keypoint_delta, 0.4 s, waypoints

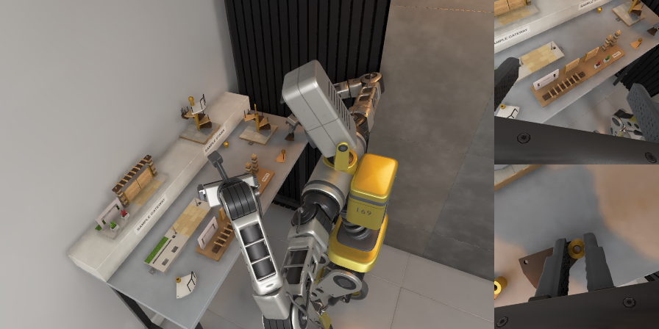R 86 1100 1343, -26 94 23, 66 0 75, 16. L -138 644 599, -27 58 77, 96 6 29, 110. Base. Camera 1153, -9 70 71, 99 12 0

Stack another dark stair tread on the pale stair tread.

R417388518524499531511500499 L500500500 B500500500
